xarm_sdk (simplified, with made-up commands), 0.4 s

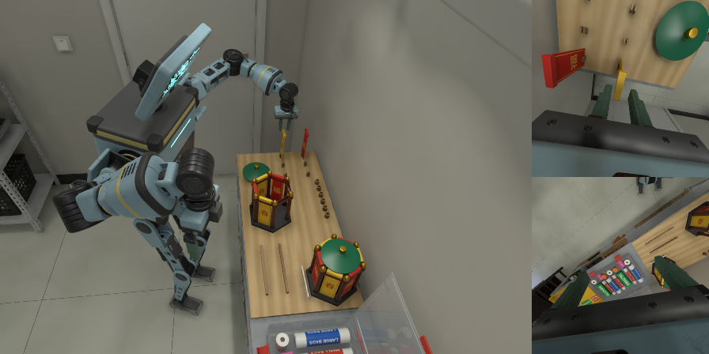R 379 -453 592, 0 0 -100, 0 100 0, 110. L 404 495 212, -2 -1 -100, -93 -36 2, 29. Base. Camera 605 -877 1273, -14 68 -72, 97 24 4
right.set_servo_cartesian([378.5, -452.9, 592.4, -180.0, -0.1, 179.9])
right.set_gripper_position(850)
left.set_servo_cartesian([404.0, 495.5, 212.1, 178.9, -0.2, -69.2])
left.set_gripper_position(223)
base.move(0.0, 0.0, 0.0)

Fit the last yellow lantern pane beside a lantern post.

left.set_servo_cartesian([404.9, 495.4, 189.0, 178.8, 0.3, -69.2])
base.move(0.1, -0.1, 0.0)
